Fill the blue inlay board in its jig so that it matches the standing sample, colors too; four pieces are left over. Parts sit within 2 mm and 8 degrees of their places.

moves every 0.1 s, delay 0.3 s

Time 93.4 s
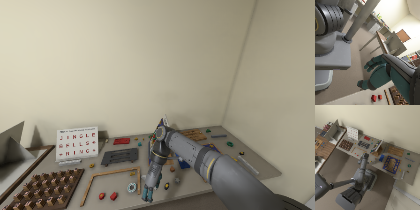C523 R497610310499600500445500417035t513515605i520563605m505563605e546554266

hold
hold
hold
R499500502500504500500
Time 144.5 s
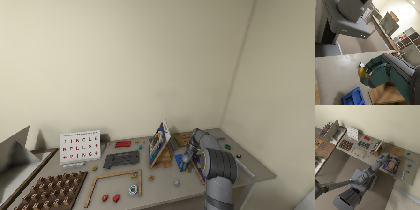C523 R543647361500600500422500437016t512526604i520555605m505554605e547572309

B517462501
B521454501
B524447501
B527441502
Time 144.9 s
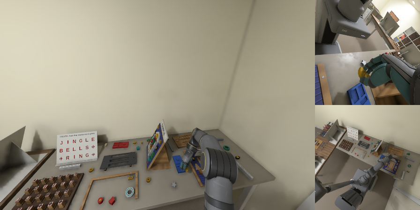C523 R543647361500600500422500437016t512526604i520555605m505554605e550572310

B528437502
B529435501
B530435501
B530436501
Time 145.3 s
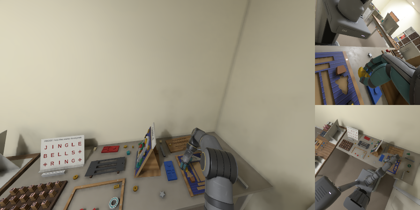C523 R543647361500600500422500437016t512526604i520555605m505554605e548572309

B528439502
B525443502
B522449501
B519457501
